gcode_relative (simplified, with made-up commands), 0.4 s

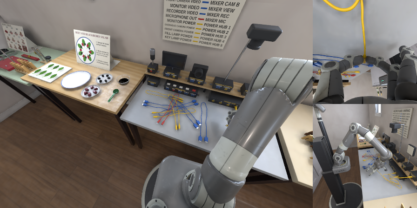R 457 -192 61, -24 40 -88, -93 -36 9, 4, tips 0 -16 158, 30 103 173, 0 12 161, -30 103 172. Base. Head 16 52. Camera 13 177 701, 59 17 -79, 28 -96 0

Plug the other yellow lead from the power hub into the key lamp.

G91 G1 X-2.5 Y-0.4 Z83.3 A-0.9 B0.0 C2.6 S0.0
M100 (thumb) 0.0 2.2 -0.9
M100 (index) 0.0 0.1 -1.0
M100 (middle) 0.0 -2.9 -1.9
M100 (ring) 0.0 -1.0 0.6
